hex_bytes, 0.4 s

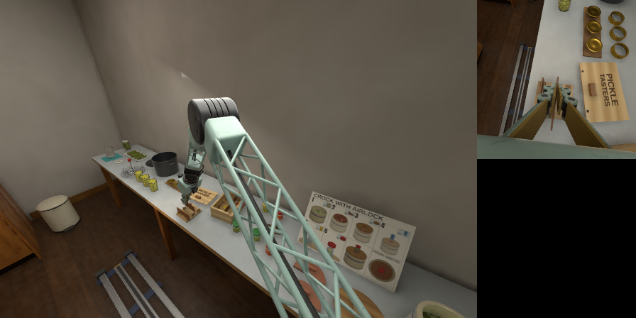R -358 734 832, -34 91 26, 60 0 80, 3. Base. Head 0 27. Camera 830, 0 45 89, 100 0 0

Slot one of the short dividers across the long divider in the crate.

66A9F250D848802768FFF800800800800800
